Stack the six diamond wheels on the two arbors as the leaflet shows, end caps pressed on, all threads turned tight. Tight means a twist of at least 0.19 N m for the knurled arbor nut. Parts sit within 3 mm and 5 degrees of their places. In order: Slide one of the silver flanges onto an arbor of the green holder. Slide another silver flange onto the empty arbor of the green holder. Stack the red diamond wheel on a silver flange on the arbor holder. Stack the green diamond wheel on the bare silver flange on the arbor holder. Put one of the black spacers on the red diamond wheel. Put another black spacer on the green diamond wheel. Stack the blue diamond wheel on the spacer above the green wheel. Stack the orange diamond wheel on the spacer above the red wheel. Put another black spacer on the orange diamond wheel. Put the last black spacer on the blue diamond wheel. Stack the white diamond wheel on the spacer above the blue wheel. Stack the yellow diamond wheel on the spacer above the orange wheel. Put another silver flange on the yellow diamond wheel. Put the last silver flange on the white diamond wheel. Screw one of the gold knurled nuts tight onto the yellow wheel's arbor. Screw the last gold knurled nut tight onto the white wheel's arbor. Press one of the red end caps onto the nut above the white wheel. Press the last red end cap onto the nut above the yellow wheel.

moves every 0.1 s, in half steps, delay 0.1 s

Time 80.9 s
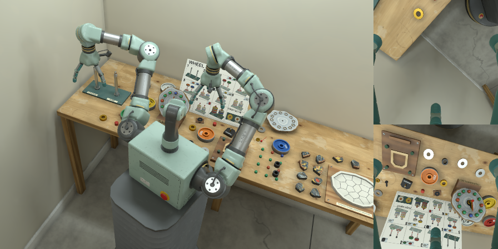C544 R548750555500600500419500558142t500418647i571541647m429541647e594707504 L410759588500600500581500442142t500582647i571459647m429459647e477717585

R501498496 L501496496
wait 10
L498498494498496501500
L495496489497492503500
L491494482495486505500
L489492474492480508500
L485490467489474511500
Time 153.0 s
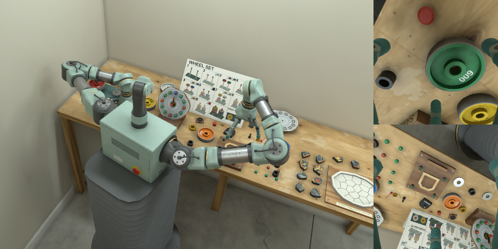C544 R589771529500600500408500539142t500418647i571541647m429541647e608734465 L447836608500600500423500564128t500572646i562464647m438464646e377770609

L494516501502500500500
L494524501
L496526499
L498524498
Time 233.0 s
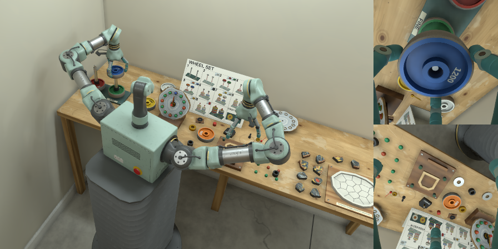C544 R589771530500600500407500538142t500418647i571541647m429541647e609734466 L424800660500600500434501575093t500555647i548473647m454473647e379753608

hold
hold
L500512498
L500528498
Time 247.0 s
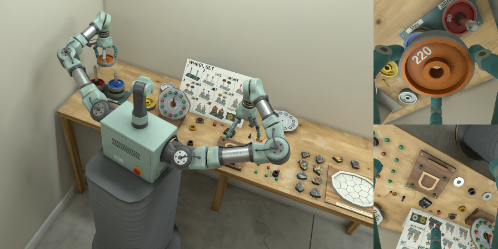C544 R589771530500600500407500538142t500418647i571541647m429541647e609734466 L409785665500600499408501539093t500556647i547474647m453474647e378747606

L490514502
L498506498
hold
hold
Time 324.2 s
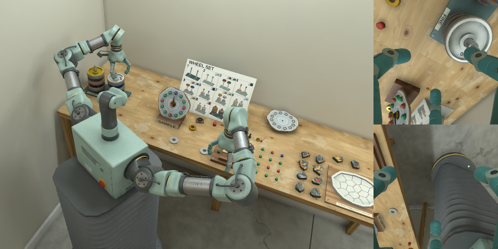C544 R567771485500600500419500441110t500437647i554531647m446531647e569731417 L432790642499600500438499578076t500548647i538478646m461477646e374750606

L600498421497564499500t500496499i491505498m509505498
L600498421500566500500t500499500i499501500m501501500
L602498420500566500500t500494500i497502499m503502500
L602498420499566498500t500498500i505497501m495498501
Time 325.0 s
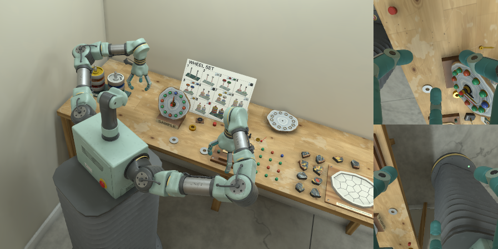C544 R567771485500600500419500441110t500437647i554531647m446531647e569731417 L466790617500600501506499600069t500543645i537479645m463479646e395745612

L594520426500564500500
L593528428499564498500
L591536429499566498500e597500501
L587544431499566498500e598508498
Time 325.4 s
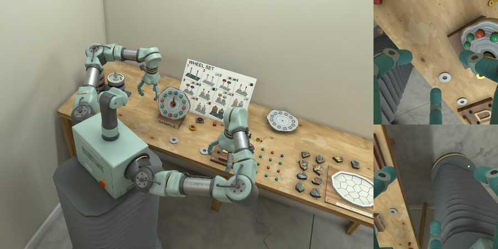C544 R567771485499600500419500441110t500437647i554531647m446531647e569731417 L482794605499600501542500591070t500543645i537479645m463479646e411744613

L584554432499566498500
L582562433499564498500
L581568436499564498500
L580572438500564500500
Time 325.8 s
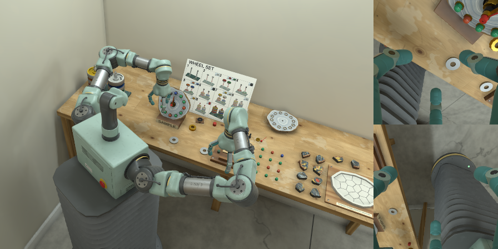C544 R567771485499600500419500441110t500437647i554531647m446531647e569731417 L496803594500600501572500570070t500543645i537479645m463479646e426746613

L580576438500564500500
L577578437500564500500
L576586440499564498500
L573594442499564498500
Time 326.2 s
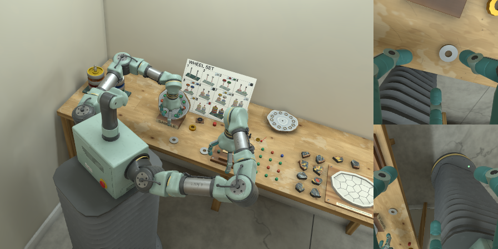C544 R567771485499600500419500441110t500437647i554531647m446531647e569731417 L509816584499600501592501539070t500543645i537479645m463479646e442752610

L560602452499558498500
L547602462499548498500
L528586474499536498500
L515566485499522498500
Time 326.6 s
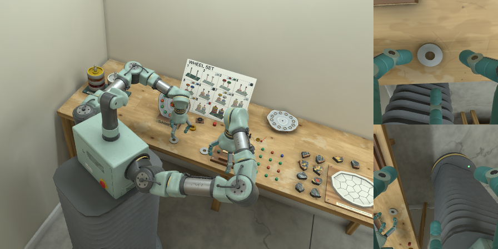C544 R567771485499600500419500441110t500437647i554531647m446531647e569731417 L520834576499600500600501506070t500543645i537479645m463479646e457763605

L506542493499512498500
L501524497502506499500
L497512499
hold
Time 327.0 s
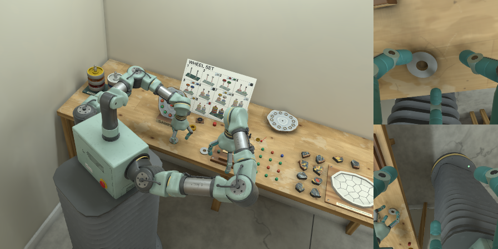C544 R567771485499600500419500441110t500437647i554531647m446531647e569731417 L521840575500600500600500501070t500543645i537479645m463479646e459766605

hold
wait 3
L496496502
L495498502
hold
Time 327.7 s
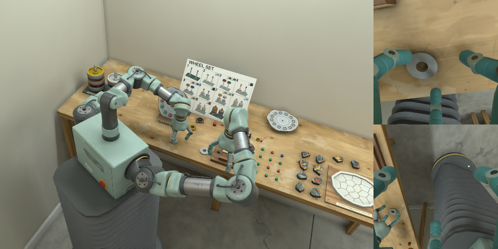C544 R567771485499600500419500441110t500437647i554531647m446531647e569731417 L521840575500600501600500501070t500543645i537479645m463479646e459767605

L495498502
hold
hold
hold
L494506501497500499500
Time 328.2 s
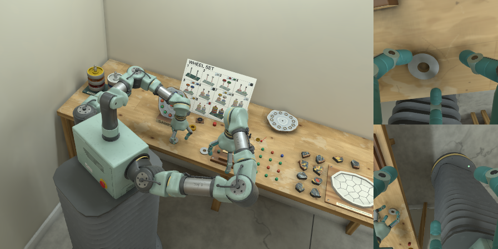C544 R567771485499600500419500441110t500437647i554531647m446531647e569731417 L521840576500600501600500501070t500543645i537479645m463479646e458767605

L491514504
L491522504
L493524503
L494524501
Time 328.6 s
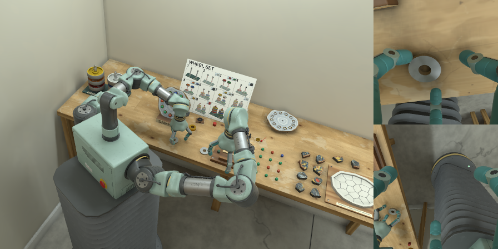C544 R567771485499600500419500441110t500437647i554531647m446531647e569731417 L520843576500600500600500501070t500543645i537479645m463479646e457768605

L496522500t500496496i496502495m503502495
L497518499t500492492i489506487m510505487
L497514499t500488488m510505488
L497514499t500489491i491505492m509505492
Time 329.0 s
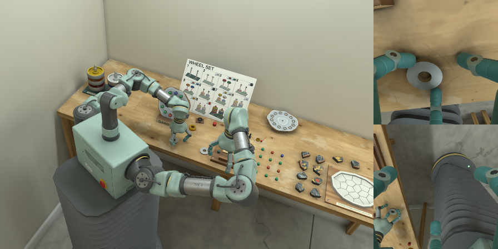C544 R567771485499600500419500441110t500437647i554531647m446531647e569731417 L520847576500600500600500501055t500537640i530483638m470483638e457771605

L496512500i503498503m497498503
L496510500
Lt500498499m498497504
L496504502t500501502i497500499m502500499
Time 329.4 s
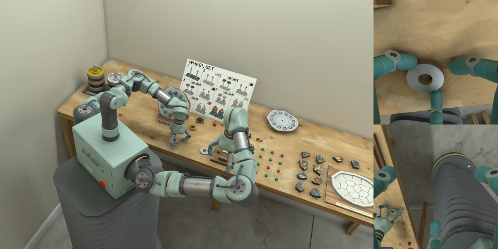C544 R567771485499600500419500441110t500437647i554531647m446531647e569731417 L520848576500600500600500501050t500528633i531483637m469483637e457772605

L496504502t500505504i494502497m506502497
Lt500503503i491504496m509504496
Lt500500502i490504497m510504497
Lt500499500
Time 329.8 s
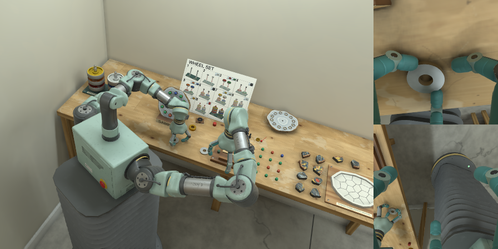C544 R567771485499600500419500441110t500437647i554531647m446531647e569731417 L520848576500600499600500501049t500530635i530485635m470485635e457772605

hold
Li491502497
hold
L497492499
L497480499
L494460501
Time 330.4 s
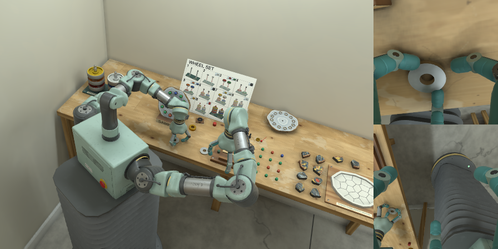C544 R567771485499600500419500441110t500437647i554531647m446531647e569731417 L520848576500600499600500501047t500530635i530487635m470486636e457772605

L487440506500496500500
L471430517500494500500
L471444519500492500500
L478466514
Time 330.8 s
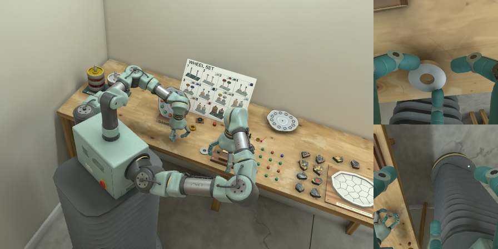C544 R567771485499600500419500441110t500437647i554531647m446531647e569731417 L518839578500600500600500503047t500530635i530487635m470486636e455767606

L490486507500498500500
L496494502
hold
hold
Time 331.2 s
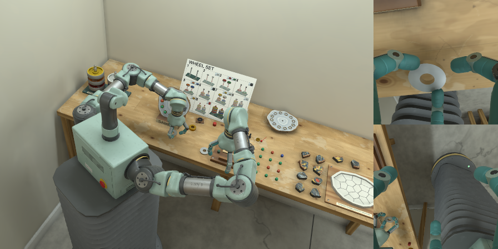C544 R567771485499600500419500441110t500437647i554531647m446531647e569731417 L516837579500600500600500504047t500530635i530487635m470486636e453765608

hold
L478478514500496500500
L458460529500490500500
L432444550500484500500
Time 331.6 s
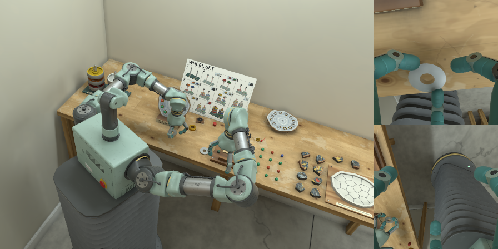C544 R567771485499600500419500441110t500437647i554531647m446531647e569731417 L515835580500600500600500505047t500530635i530487635m470486636e452764608

L412440563500482500500
L398442571500480500500
L391446574500480500500
L390450577500478500500
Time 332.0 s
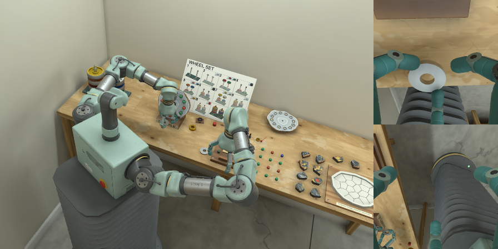C544 R567771485499600500419500441110t500437647i554531647m446531647e569731417 L501826590500600500599500515047t500530635i530487635m470486636e437758613

L390454577500478500500
L390454577501478502500
L391454579501480502500
L391452579501480502500
